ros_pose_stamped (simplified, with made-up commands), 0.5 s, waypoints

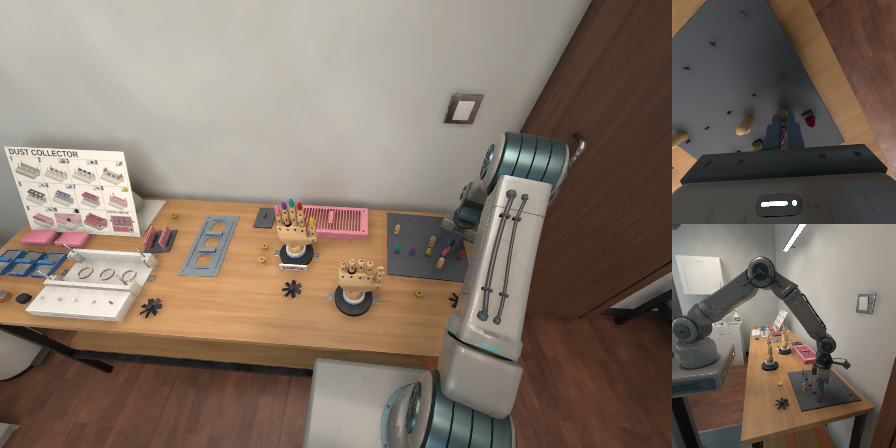R 598 -170 42, 0 0 -100, -50 -87 0, 8. Base. Camera 2 158 784, 66 7 -75, 10 -99 0
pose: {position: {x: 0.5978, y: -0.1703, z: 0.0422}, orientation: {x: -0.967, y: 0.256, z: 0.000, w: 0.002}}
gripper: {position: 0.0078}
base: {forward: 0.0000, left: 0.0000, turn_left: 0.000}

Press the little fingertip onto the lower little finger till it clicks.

pose: {position: {x: 0.5980, y: -0.1703, z: 0.0573}, orientation: {x: -0.967, y: 0.256, z: 0.000, w: 0.001}}
gripper: {position: 0.0000}
